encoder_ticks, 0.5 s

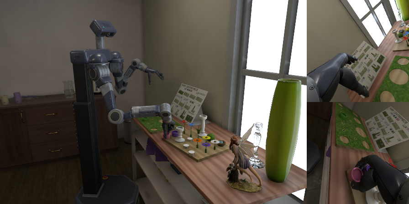R joints 33 33 -39 67 56 -86 -78, 500 -170 43, -1 0 -100, 16 99 0, 44, tips 15 17 125, 24 76 126, 6 76 125, -10 40 65, -21 39 58. L joints 91 44 -56 135 59 -85 7, 401 300 334, 34 -4 -94, -93 11 -34, 96, tips 15 12 123, 21 -106 124, 4 -106 125, -13 -107 122, -28 -104 102. Torso joints 652. Base. Camera 543 -1574 638, -9 96 -25, 100 9 -2
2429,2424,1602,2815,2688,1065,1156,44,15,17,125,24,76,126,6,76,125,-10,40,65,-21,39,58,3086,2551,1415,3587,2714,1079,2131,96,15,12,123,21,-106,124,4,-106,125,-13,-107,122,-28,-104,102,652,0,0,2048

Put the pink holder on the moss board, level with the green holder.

2430,2430,1606,2842,2690,1042,1179,27,16,33,122,23,66,124,6,67,123,-10,40,60,-20,39,55,3087,2550,1415,3587,2715,1079,2131,96,15,12,123,21,-106,124,4,-106,125,-13,-107,122,-28,-104,102,652,0,0,2048
